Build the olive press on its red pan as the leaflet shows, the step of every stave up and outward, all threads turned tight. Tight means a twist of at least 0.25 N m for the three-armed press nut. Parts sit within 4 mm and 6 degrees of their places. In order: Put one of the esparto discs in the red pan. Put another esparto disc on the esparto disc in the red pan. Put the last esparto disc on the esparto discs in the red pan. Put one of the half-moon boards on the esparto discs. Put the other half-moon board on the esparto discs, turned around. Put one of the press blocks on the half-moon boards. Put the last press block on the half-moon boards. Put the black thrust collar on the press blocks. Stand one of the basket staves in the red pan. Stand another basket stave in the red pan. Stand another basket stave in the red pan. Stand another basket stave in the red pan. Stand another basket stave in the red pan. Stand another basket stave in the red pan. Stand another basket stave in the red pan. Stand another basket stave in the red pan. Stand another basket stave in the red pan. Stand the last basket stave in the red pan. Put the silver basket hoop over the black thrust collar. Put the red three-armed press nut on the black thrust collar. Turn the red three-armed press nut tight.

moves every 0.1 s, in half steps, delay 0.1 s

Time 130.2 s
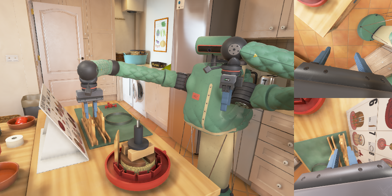C516 R436585448500600500411500454026e441539575 L577556416500600500554500584076e691536376

R501516504
R500504502
hold
hold
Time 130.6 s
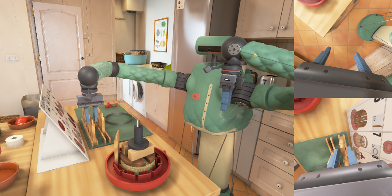C516 R436588448500600500411500454026e440540575 L577556416500600500554500584076e691536376

hold
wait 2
R499494504
hold
R501496504
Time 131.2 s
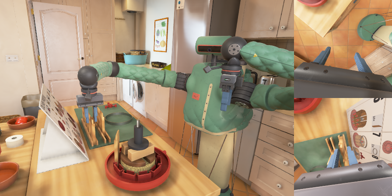C516 R436588448500600500411500454026e440540575 L577556416500600500554500584076e691536376

hold
hold
R501498504500500500474
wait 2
R500496502
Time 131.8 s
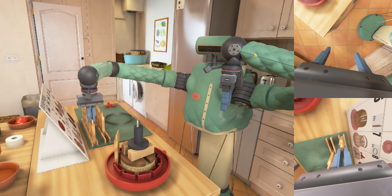C516 R436588448500600500411500454006e440540575 L577556416500600500554500584076e691536376

hold
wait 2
R501490504
R501478504
R501452504
